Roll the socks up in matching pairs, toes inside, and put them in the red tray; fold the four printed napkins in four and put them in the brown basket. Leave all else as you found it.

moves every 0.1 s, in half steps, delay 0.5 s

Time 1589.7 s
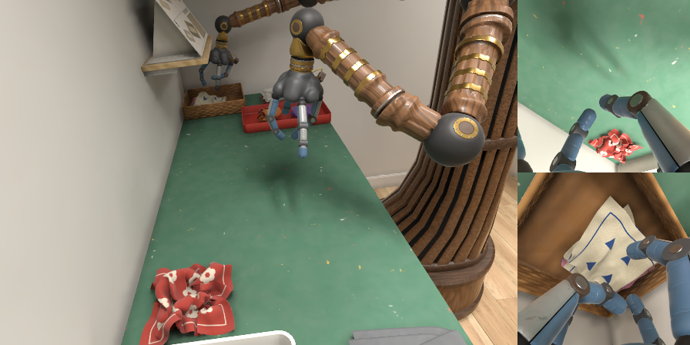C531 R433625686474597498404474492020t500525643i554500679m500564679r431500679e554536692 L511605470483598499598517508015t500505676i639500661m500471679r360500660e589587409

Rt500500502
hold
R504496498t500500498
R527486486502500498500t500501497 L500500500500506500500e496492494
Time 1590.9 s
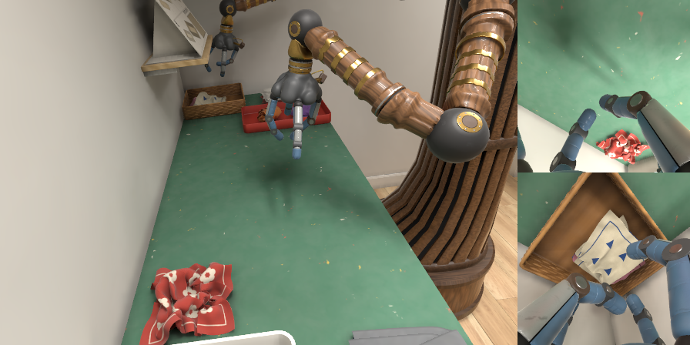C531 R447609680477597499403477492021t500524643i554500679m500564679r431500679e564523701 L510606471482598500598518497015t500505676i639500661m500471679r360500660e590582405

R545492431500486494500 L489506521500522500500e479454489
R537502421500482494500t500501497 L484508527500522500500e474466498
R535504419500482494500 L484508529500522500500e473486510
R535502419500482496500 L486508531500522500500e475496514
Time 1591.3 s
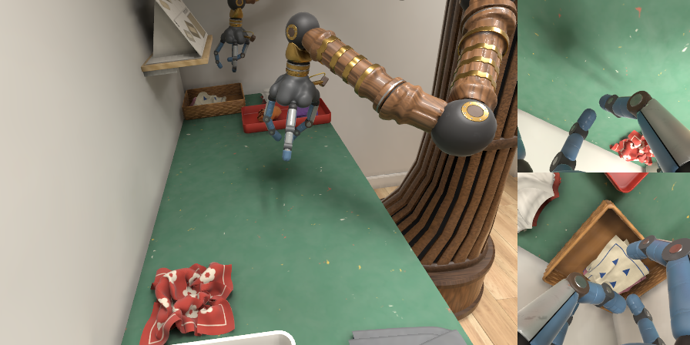C531 R462603673484599499402484492021t500524645i554500679m500564679r431500679e572515705 L508607473483599503597517484015t500505676i639500661m500471679r360500660e590576402

R537502421500482496500 L488508529502522500500
R539502421500482496500e477498484 L488506529502524500500
R537502421500480498500t500500501e475498482 L486506529500524500500
R535502421500480498500e473502480 L486506529500522500500
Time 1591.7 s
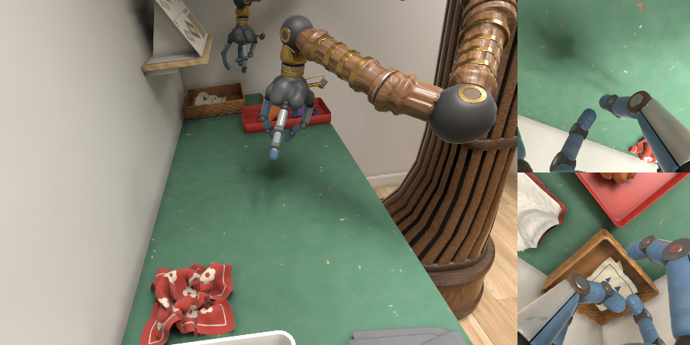C531 R471603656488599498403488480021t500524643i554500679m500564679r431500679e571513704 L505609478484599505593516468015t500505676i639500661m500471679r360500660e585568402

R535504419500482496500t500499502e468504476 L484508529500522500500
R525508418500478498500t500499502e462512472 L484508529500520500500
R511516419498470500500t500499503e458518469 L484508529500518500500
R502520418496468500500t500500501e453522463 L484510531500518502500
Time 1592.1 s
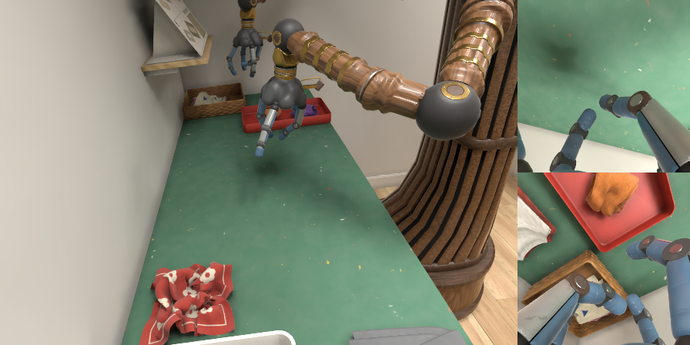C531 R478604639490599497406490466020t500525643i554500679m500564679r431500679e568511702 L502611485486599508586516452015t500505676i639500661m500471679r360500660e579567405

R503520418498468500500t500501497e453528463 L484510533500518502500
R502520416498466502500e451528457 L484510533500518500500
R502522416498466502500e455526459 L486510531500518500500
R502520418496466502500e457526457 L486510531500518500500
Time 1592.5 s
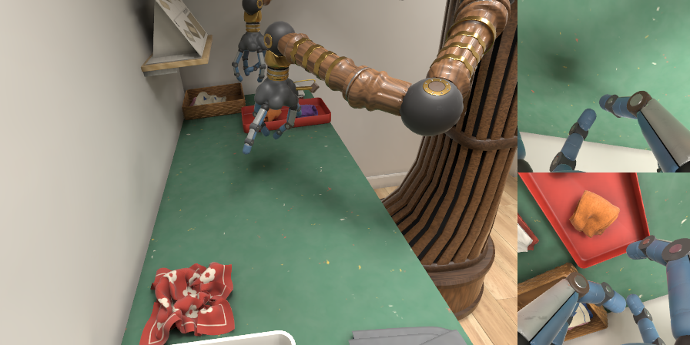C531 R483607621492600496414491450021t500524646i554500679m500564679r431500679e561513697 L498613492488599510578515439015t500505676i639500661m500471679r360500660e573566409

R502520418496468502500e457524453 L484508531500518500500
R502520418498468502500t500499501 L484510531500518500500
R502520418498468502500 L484510533500518502500
R502520418498466502500t500500502e458530445 L484508533500516502500
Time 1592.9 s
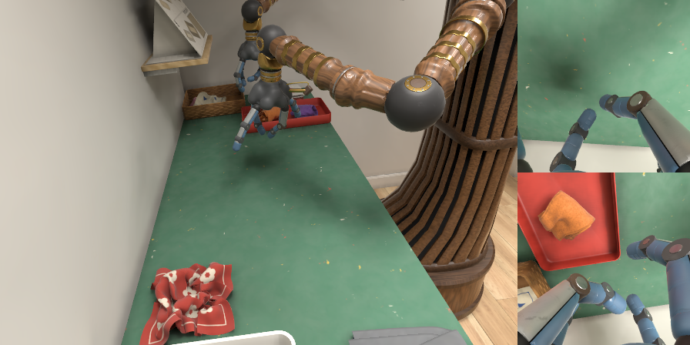C531 R483612603493599492430490430020t500525643i554500679m500564679r431500679e551518688 L494616499490599511568515428015t500505676i639500661m500471679r360500660e568566414

R503520420498468502500t500500502e460526443 L484508531500516500500
R502512446498480502500t500500502e475516462 L491504519500512500500
R503504480498492502500 L499502508
Rt500500498 Le496496502
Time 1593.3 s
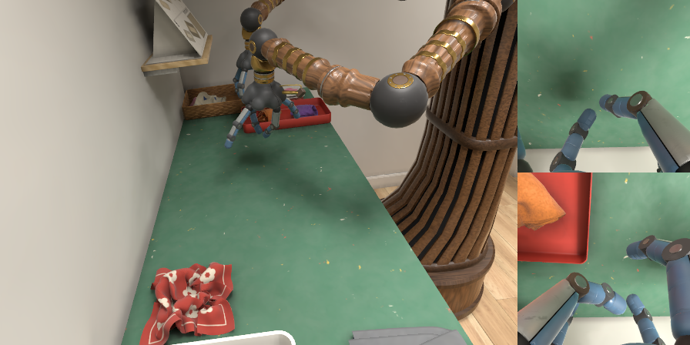C531 R483617584494599489449488415021t500524643i554500679m500564679r431500679e542523678 L490618506492599512557514419015t500505676i639500661m500471679r360500660e562566419

Rt500500497
hold
Rt500500499
hold
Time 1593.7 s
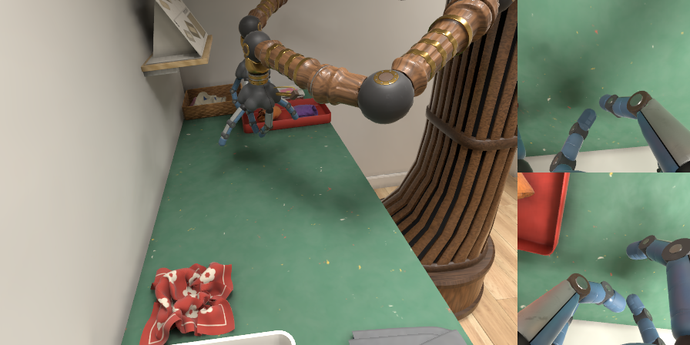C531 R483620572495599488464487408021t500524646i554500679m500564679r431500679e536526670 L488620511493599512551514415015t500505676i639500661m500471679r360500660e558566423

L500498498
R500500502t500500501
Rt500500502
Rt500500502
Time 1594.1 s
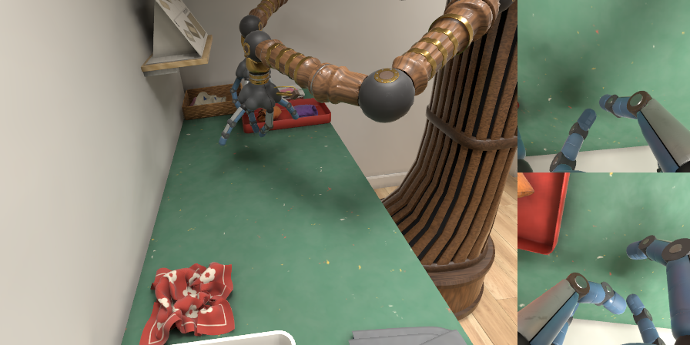C531 R483620573495599487464486408021t500524643i554500679m500564679r431500679e537525670 L488620511493599512551514415015t500505676i639500661m500471679r360500660e558564422

Rt500500502
hold
Rt500492509i516500501m500489501r483500499
Rt500483518i517500502m500493503
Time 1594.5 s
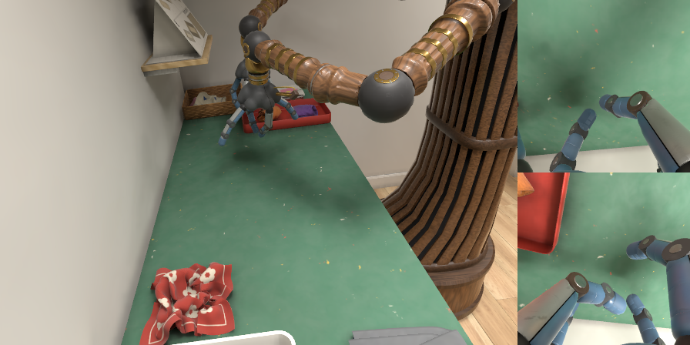C531 R482620573495599487464486408021t500524644i554500679m500564679r431500679e537525670 L487620511493599512551514415015t500505676i639500661m500471679r360500660e558564422

Rt500489507i517500501m500493503r483500499
Rt500489506i518500500m500493502r483500497
Rt500488505i518500499m500493502r483500497
Rt500489505i518500498m500493502r483500496
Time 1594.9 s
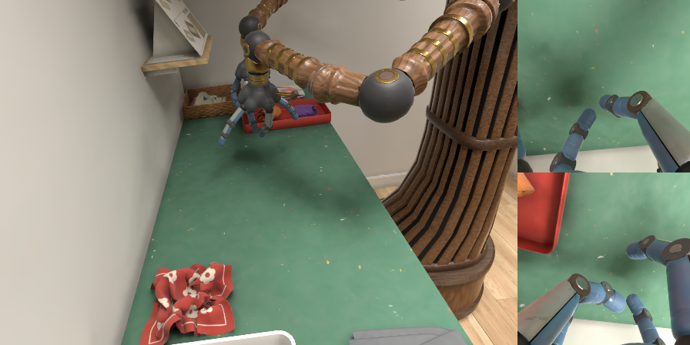C531 R482620573495599487464486408021t500522648i557500679m500563679r427500679e537525670 L487620511493599512551514415015t500505676i639500661m500471679r360500660e558564422

Rt500488504i518500497m500493502r483500495
Rt500488504i518500496m500493502r483500494
Rt500488503i518500496m500493501r483500493
Rt500487504i517500495m500493501r487500495
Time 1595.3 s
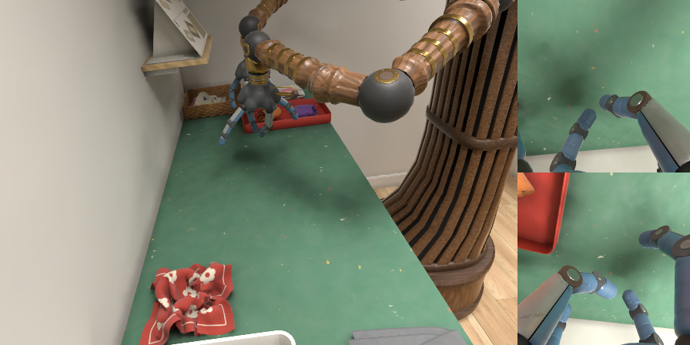C531 R482620573495599487464486408028t500505660i581500680m500553683r404500677e537525670 L487620511493599512551514415015t500505676i639500661m500471679r360500660e558564422

Rt500482507i517500494m500492501r490500496
Rt500481509i517500493m500491500r493500498
Rt500485508i517500492m500489499r494500498
Rt500490506i513500493m500488498r494500498
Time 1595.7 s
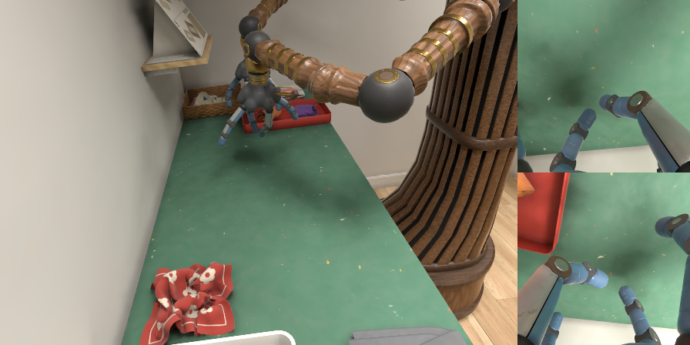C531 R482620573495599487464486408036t500490666i603500677m500546685r384500670e537525670 L487620511493599512551514415015t500505676i639500661m500471679r360500660e558564422

Rt500494504i510500495m500487497r494500497
R504498500t500497502i507500496m500487496r494500497
Ri506500497m500487496r494500497
Ri506500497m500488496
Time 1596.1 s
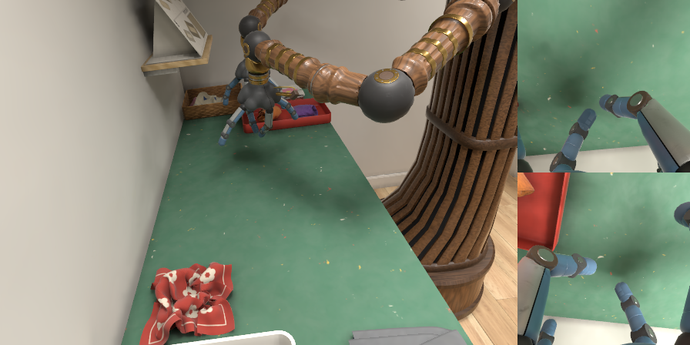C531 R482620573495599487464486408047t500468675i624500669m500535686r372500666e537525670 L487620511493599512551514415015t500505676i639500661m500471679r360500660e558564422

Rr495500497
Ri504500498r496500498
Lt500507502m500507500
Lt500510500
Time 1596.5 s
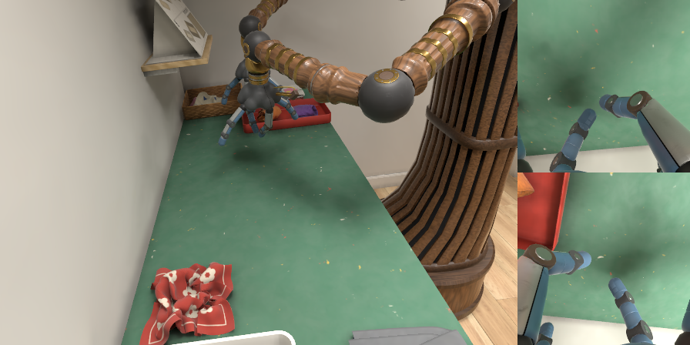C531 R482620573495599487464486408038t500463679i634500663m500520682r365500663e537525670 L487620511493599512551514415015t500505676i639500661m500471679r360500660e558564422

Lt500510500m500507500
Lt500510500m500507500
Lt500512500m500507499
Lt500514501m500507499
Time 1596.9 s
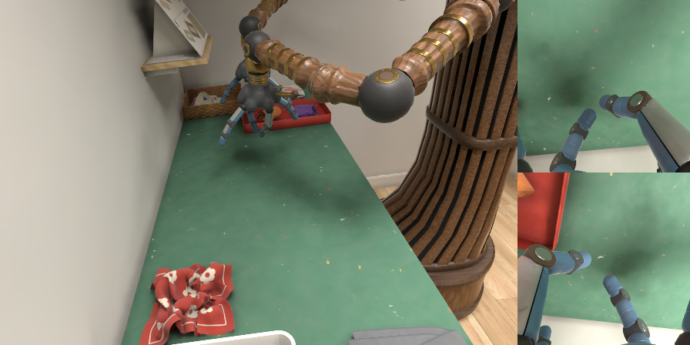C531 R482620573495599487464486408030t500463679i640500660m500512679r360500661e537525670 L487620511493599512551514415016t500507676i639500661m500472679r360500660e558564422

Lt500516502m500507499
Lm500505500
hold
hold
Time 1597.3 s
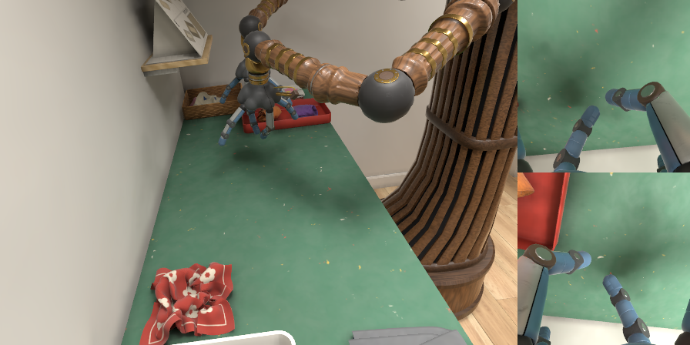C531 R482620573495599487464486408030t500463679i641500660m500512679r360500660e537525670 L487620511493599512551514415021t500521677i639500661m500481679r360500660e558564422

hold
hold
hold
hold
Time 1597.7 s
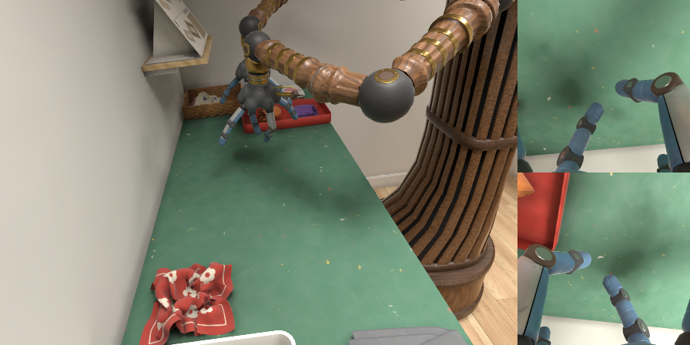C531 R482620573495599487464486408030t500463679i641500660m500512679r360500660e537525670 L487620511493599512551514415030t500537679i639500661m500487679r360500660e558564422

L504498502 B500501500
B500505500
L502498500 B500511500
B500518500
B500525500
B499532500
B499538500
B499543500
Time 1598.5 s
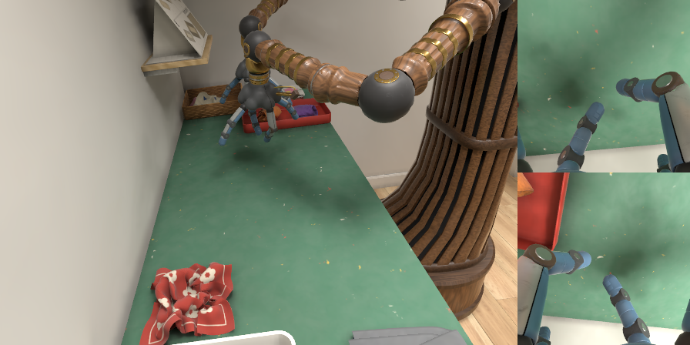C531 R482620572495599487464486408030t500463679i641500660m500512679r360500660e537525668 L488620510493599512551514415030t500537679i639500661m500488679r360500660e558564420

B499548500
B499553500
B500558500
B500561500
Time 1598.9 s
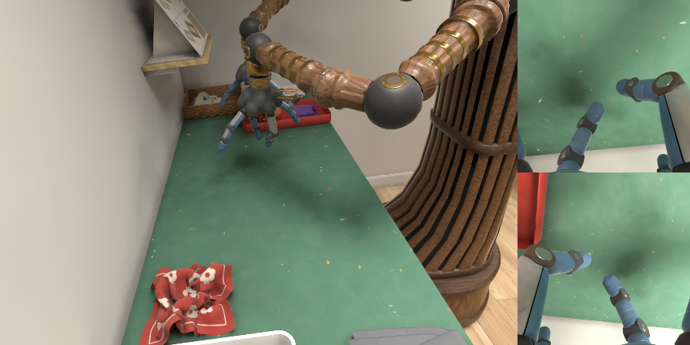C531 R483620560495599487464486408030t500463679i641500660m500512679r360500660e538525654 L488620498493599512551514415030t500537679i639500661m500488679r360500660e560564407

B499564501
B498567501
B499568500
B499569500
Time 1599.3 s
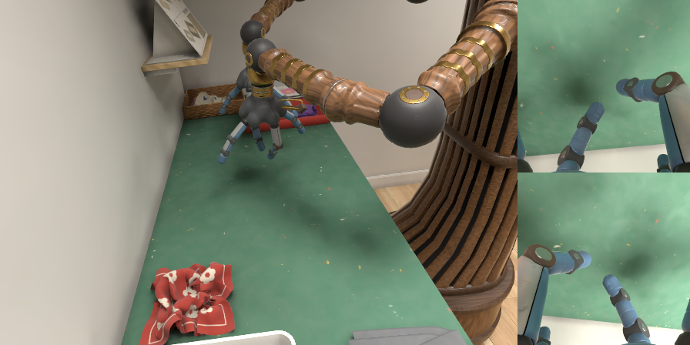C531 R485620538495599487464486408030t500463679i641500660m500512679r360500660e540525631 L490620476493599512551514415030t500537679i639500661m500488679r360500660e561564384

B499570500
B499570500
B499569500
B499567501
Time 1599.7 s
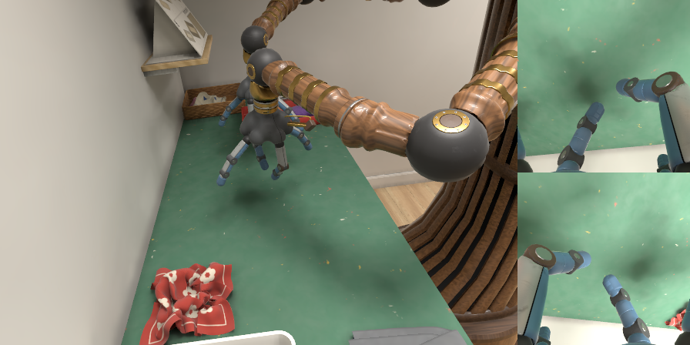C531 R487620509495599487464486408030t500463679i641500660m500512679r360500660e542525602 L492620447493599512551514415030t500537679i639500661m500488679r360500660e564564354

B499565501
B499562500
B499559500
B499555500
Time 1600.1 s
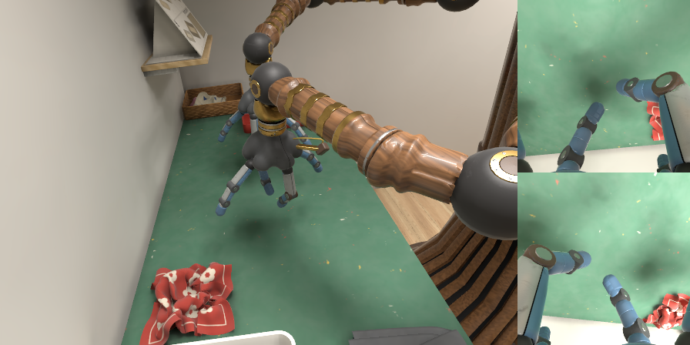C531 R490620478495599487464486408030t500463679i641500660m500512679r360500660e544525571 L495620416493599512551514415030t500537679i639500661m500488679r360500660e566564324

B499550500
B499545500
B499539500
B500533500
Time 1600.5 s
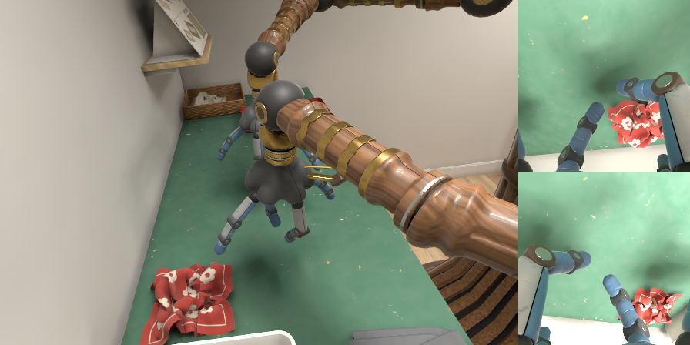C531 R492620449495599487464486408030t500463679i641500660m500512679r360500660e546525544 L497620387493599513551514415030t500537679i639500661m500488679r360500660e569564296

B500527500
B500521500
B500515500
B500508500
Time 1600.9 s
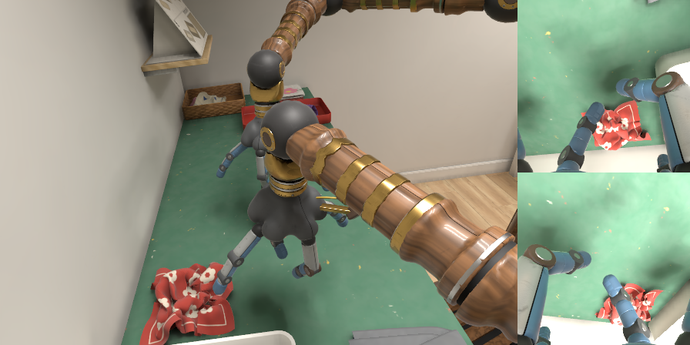C531 R494620427495599487464486408030t500463679i641500660m500512679r360500660e548525523 L499620366493599513551514415030t500537679i639500661m500488679r360500660e570564276

hold
hold
hold
hold
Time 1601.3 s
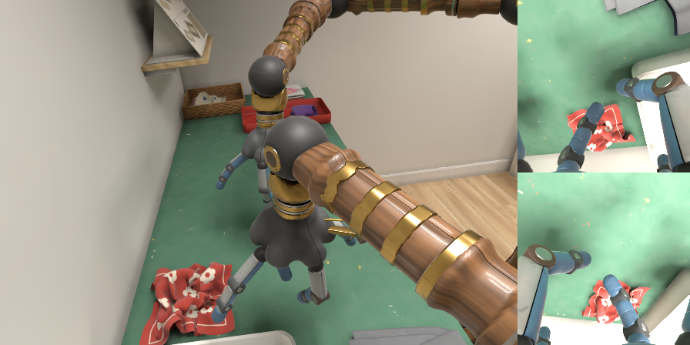C531 R494620417495599487464486408030t500463679i641500660m500512679r360500660e549525514 L500620355493599513551514415030t500537679i639500661m500488679r360500660e571564266

hold
R481508487496496502500
R461518479492490503500
R452522475490488503500
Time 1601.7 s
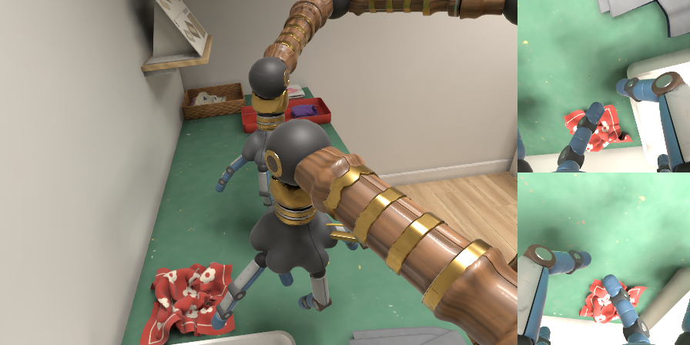C531 R495620416495599487464486408030t500463679i641500660m500512679r360500660e549525513 L500620354493599512551514415030t500537679i639500661m500488679r360500660e571564265

R452522475488490503500e488540477
R454520475488490505500e488538475
R454518475488490505500e488538473
R454520475488490505500e488540471
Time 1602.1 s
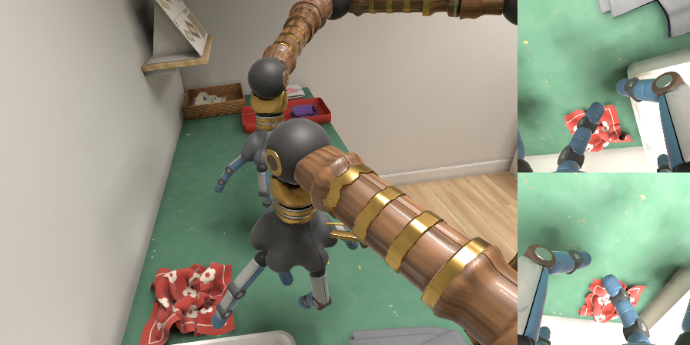C531 R492621414495599485467484407030t500463679i641500660m500512679r360500660e547529511 L500620354493599512551514415030t500537679i639500661m500488679r360500660e571564265

R452520475488488505500e486538465
R452522475490490505500
R454520477490490505500
R467524478488490505500
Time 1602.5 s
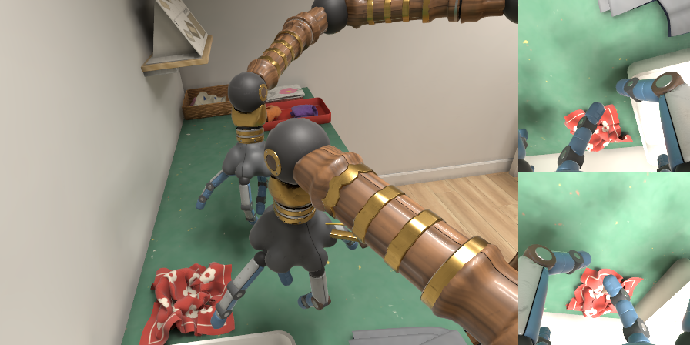C531 R481626408495597476475476406030t500463679i641500660m500512679r360500660e545537506 L500620354493599512551514415030t500537679i639500661m500488679r360500660e571564265

R477528481486492505500
R481530483486492505500
R481528483488492503500
R483528483488492503500
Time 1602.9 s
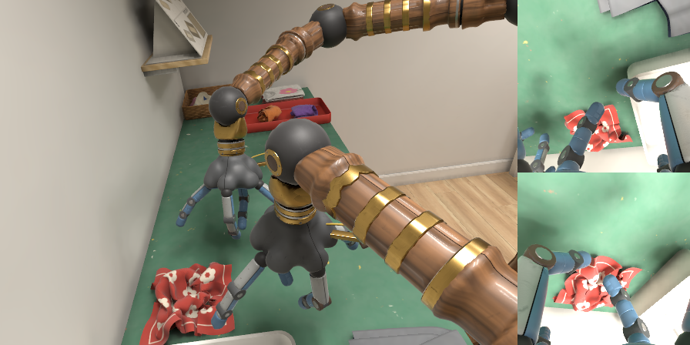C531 R470631402496595468484468407030t500463679i641500660m500512679r360500660e542545499 L500620354493599512551514415030t500537679i639500661m500488679r360500660e571564265

R483526483488492503500
R491518491e499520478
hold
hold
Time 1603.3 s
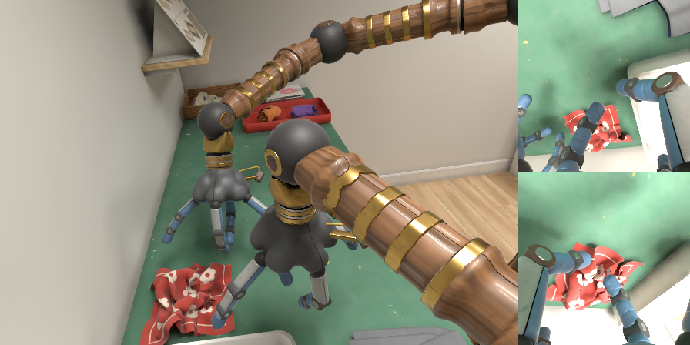C531 R463638398497591459491459409030t500463679i641500660m500512679r360500660e542554495 L500620354493599512551514415030t500537679i639500661m500488679r360500660e571564265

hold
R500508500
R498520498
R498524498
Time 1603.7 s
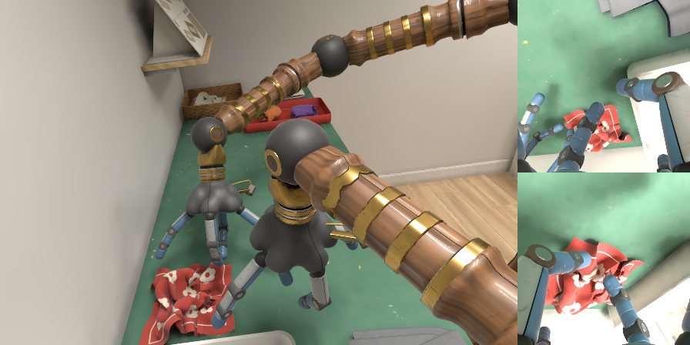C531 R460643395498589453496453412030t500463679i641500660m500512679r360500660e542558492 L500620354493599512551514415030t500537679i639500661m500488679r360500660e571564265

R496522500
R498518500
R502514500
R504512500
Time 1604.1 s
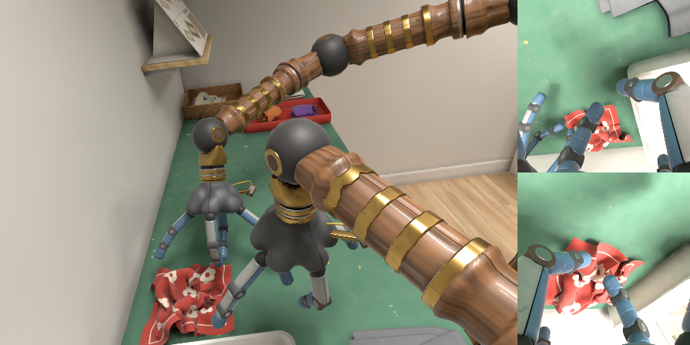C531 R460644395498589454496454412030t500463679i641500660m500512679r360500660e542560491 L500620354493599512551514415030t500537679i639500661m500488679r360500660e571564265

R502512504
R503508512
R503502520e500498502
R506500524502500500500
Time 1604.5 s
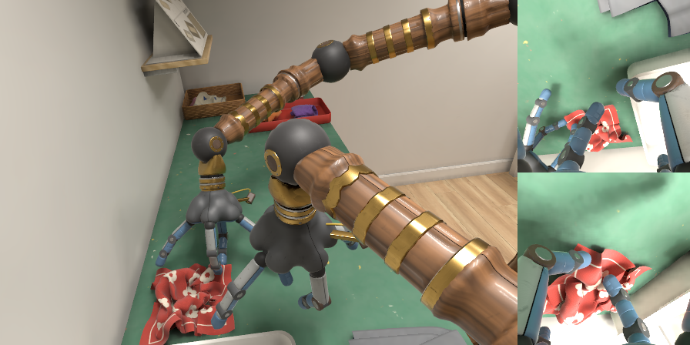C531 R459649394498589454496453412030t500463679i641500660m500512679r360500660e543563489 L500620354493599512551514415030t500537679i639500661m500488679r360500660e571564265

R506498524
R505498522502500500500
R504498524504500500500
R504500524
